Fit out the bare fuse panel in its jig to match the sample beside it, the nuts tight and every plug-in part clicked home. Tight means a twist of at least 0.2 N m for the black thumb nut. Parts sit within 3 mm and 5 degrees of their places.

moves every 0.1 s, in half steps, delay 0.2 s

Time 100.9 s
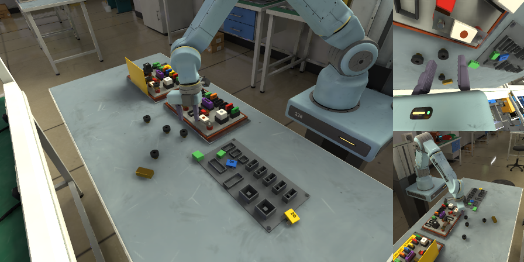C541 R489621405506598479593487465044e542515437

R510508426471552519500
R511508433475550519500
R511508439478544520500
R508506453484536518500
R505504470488526514500
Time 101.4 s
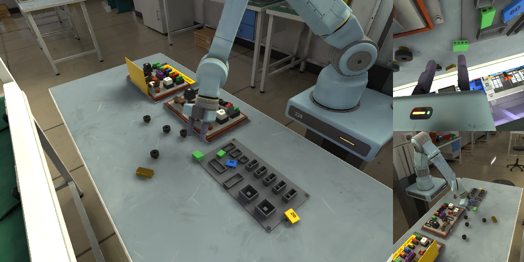C541 R493624384475586456567483428044e542515441

R504502479492514508500
hold
hold
hold
hold
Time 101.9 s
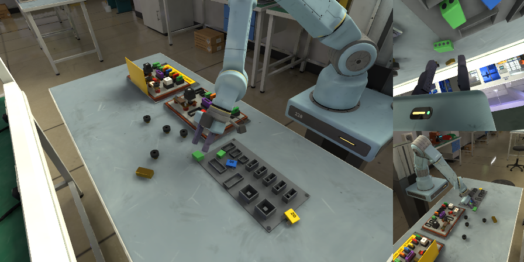C541 R494625376458579455553481417044e538519442

R500516500502500499500
R498532501
R497536499
R498528501499500498460
R499516503499500498460
R498506505500500500460
